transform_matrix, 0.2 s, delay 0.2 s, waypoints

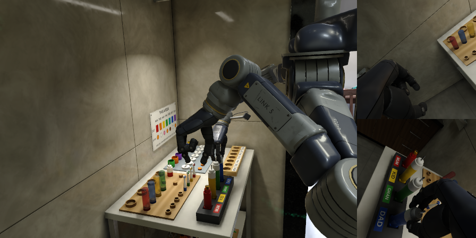R 374 -143 135, 0 0 -100, 28 96 -1, 19, tips 14 29 124, 24 63 126, 5 63 125, -10 43 56, -22 42 51. L 341 278 303, 0 0 -100, -100 1 0, 14, tips 15 -27 124, 15 -67 126, 6 -44 74, -10 -40 66, -21 -39 60. Base. Camera 154 843 545, 36 -90 -23, -93 -36 -6
right matrix: -0.959 0.282 -0.004 0.374 0.282 0.959 -0.005 -0.143 0.003 -0.006 -1.000 0.135; gripper: 0.019; thumb: 0.014 0.029 0.124; index: 0.024 0.063 0.126; middle: 0.005 0.063 0.125; ring: -0.010 0.043 0.056; little: -0.022 0.042 0.051
left matrix: -0.011 -1.000 0.001 0.341 -1.000 0.011 0.002 0.278 -0.002 -0.001 -1.000 0.303; gripper: 0.014; thumb: 0.015 -0.027 0.124; index: 0.015 -0.067 0.126; middle: 0.006 -0.044 0.074; ring: -0.010 -0.040 0.066; little: -0.021 -0.039 0.060
base: 0.000 0.000 0.000

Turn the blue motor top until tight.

right matrix: -0.702 0.713 -0.006 0.372 0.713 0.702 -0.006 -0.143 0.000 -0.008 -1.000 0.133; gripper: 0.005; thumb: 0.019 0.057 0.114; index: 0.022 0.049 0.121; middle: 0.005 0.050 0.119; little: -0.021 0.041 0.052
left matrix: -0.011 -1.000 0.002 0.342 -1.000 0.011 0.002 0.277 -0.002 -0.002 -1.000 0.303; thumb: 0.015 -0.026 0.124
